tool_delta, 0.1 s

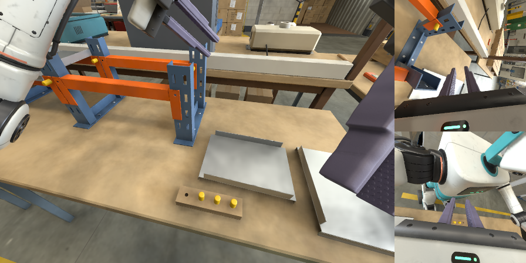R 131 107 56, -50 71 -50, -86 -44 25, 32. L 28 89 402, 71 63 30, 54 -77 34, 26. Base. Head -7 43. Camera 370, 0 68 73, 100 0 0

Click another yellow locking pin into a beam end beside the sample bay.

R500500500 L450488492514492475500 B500500500
